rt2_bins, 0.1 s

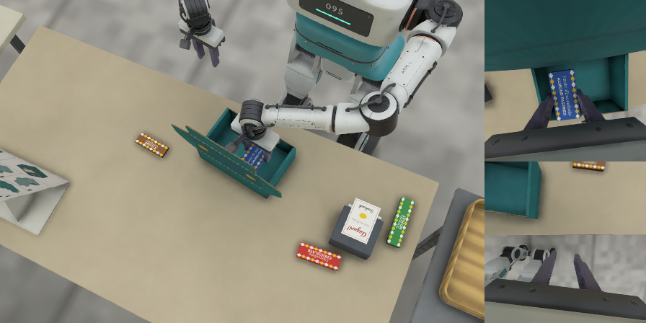R 299 -330 932, 0 0 -100, -5 -100 0, 45. L 483 -42 898, 0 0 -100, -5 -100 0, 57. Base. Camera 912 286 2275, -26 -24 -94, -52 85 -7

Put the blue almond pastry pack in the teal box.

0 128 128 128 128 128 128 166 128 128 117 128 128 128 156 128 128 128
